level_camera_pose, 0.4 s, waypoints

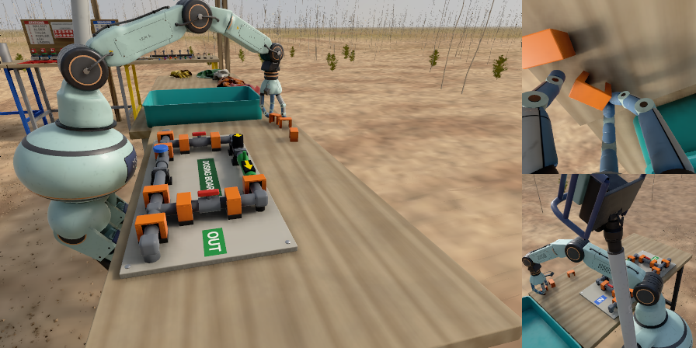R 39 343 1311, -1 100 1, -74 -1 67, 47, tips 0 -77 147, 8 4 146, -8 4 147. Base. Camera 1197, 0 43 90, 100 1 0
R510586578499600501426499567047t500500500i500500500m500500500 B500500500

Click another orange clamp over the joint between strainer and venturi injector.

R510585578499600500426499567019t500523499i495498500m504497500
